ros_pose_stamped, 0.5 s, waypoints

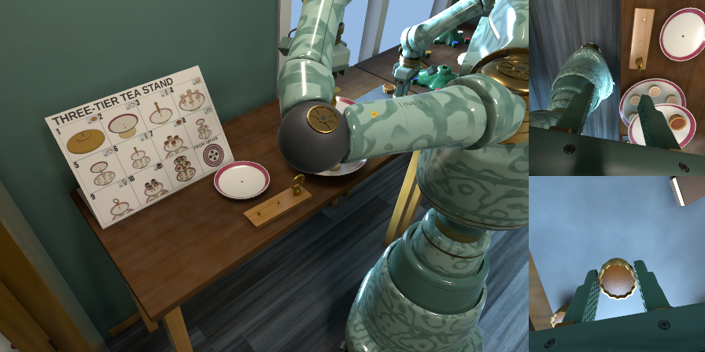R 292 -409 65, -1 0 -100, 15 99 0, 40. L 360 225 359, 0 0 -100, 84 -55 -1, 52. Base. Camera 119 848 752, 37 -64 -67, -87 -50 0
right_pose: {position: {x: 0.2916, y: -0.4091, z: 0.0648}, orientation: {x: -0.077, y: -0.997, z: 0.001, w: 0.003}}
right_gripper: {position: 0.0402}
left_pose: {position: {x: 0.3601, y: 0.2251, z: 0.3591}, orientation: {x: -0.879, y: -0.477, z: 0.000, w: 0.003}}
left_gripper: {position: 0.0518}
base: {forward: 0.0000, left: 0.0000, turn_left: 0.000}

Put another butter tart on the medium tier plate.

right_pose: {position: {x: 0.3202, y: -0.2641, z: 0.1939}, orientation: {x: -0.004, y: -1.000, z: 0.001, w: 0.005}}
right_gripper: {position: 0.0396}
left_pose: {position: {x: 0.3604, y: 0.2254, z: 0.3589}, orientation: {x: -0.879, y: -0.477, z: 0.001, w: 0.003}}
base: {forward: -0.0001, left: 0.0001, turn_left: 0.000}
